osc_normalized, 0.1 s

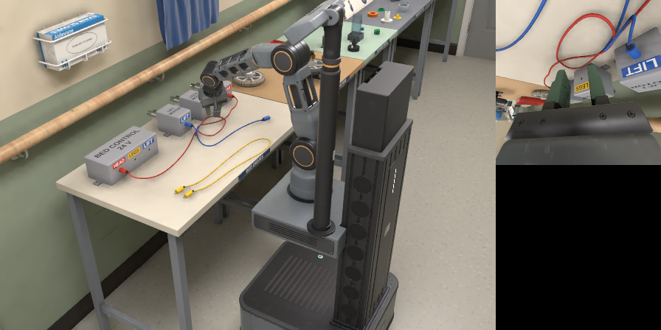R 510 -81 103, 27 -30 -91, 62 78 -8, 30. Base. Camera -597 1437 1052, 45 -71 -54, -85 -52 -2

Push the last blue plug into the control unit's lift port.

[-0.059, -0.076, -0.004, -0.043, -0.021, -0.175, 0.37, 0.000, 0.000, 0.000]
